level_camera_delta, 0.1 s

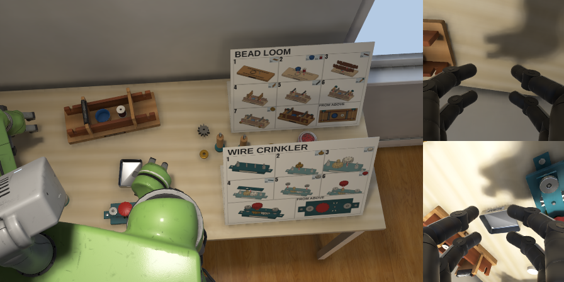R -175 1344 420, -13 93 34, -39 27 -88, 32, tips 18 -24 147, 18 24 147, -18 24 147, -18 -24 147. L -567 1320 574, -7 94 33, -97 1 -24, 39, tips 18 28 146, 18 -28 146, -18 -28 146, -18 28 146. Base. Camera 1469, 0 93 37, 100 0 0

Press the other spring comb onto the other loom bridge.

R500500500500500500499t500500500i500500500m500500500r500501500 L500500500t500500500i500500500m500500500r500500500 B499499501
